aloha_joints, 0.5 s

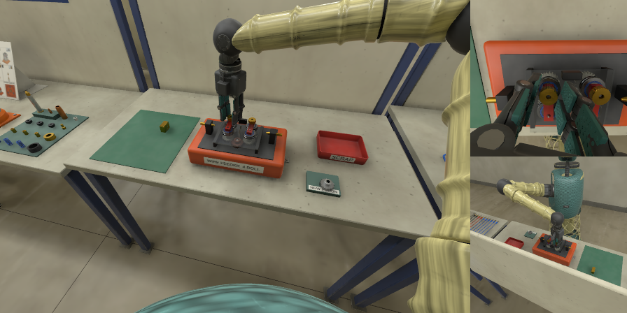R joints 123 32 63 102 116 78 99, 727 -75 146, 0 0 -100, -62 -79 0, 33. Torso joints 501. Base. Head -7 44. Camera 132 -11 533, 71 -9 -70, -13 -99 0
[2.145, 0.558, 1.104, 1.776, 2.020, 1.358, 1.719, 0.29, 0.501, 0.000, 0.000, 0.000, -0.129, 0.770]

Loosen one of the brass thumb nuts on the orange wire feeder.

[2.185, 0.540, 1.052, 1.776, 2.056, 1.323, 2.063, 0.13, 0.501, 0.000, 0.000, 0.000, -0.129, 0.770]
